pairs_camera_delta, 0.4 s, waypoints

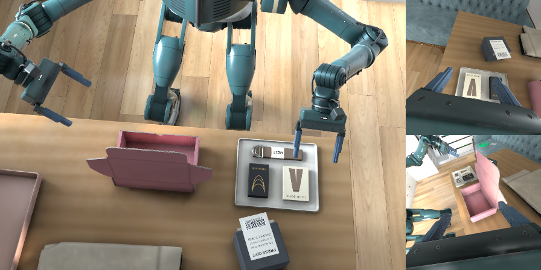R -319 -83 1201, 78 47 41, -30 86 -42, 110. L 296 53 1247, -11 96 27, -99 -13 6, 92. Base. Camera 1315, 1 -45 -90

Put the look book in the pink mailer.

R: position x=+1 y=+1 z=+0 | L: position x=+0 y=+1 z=+0 rotation rx=-0.1 ry=+0.1 rz=+0.0 | base forward=+22 left=-45 turn_left=+2.8
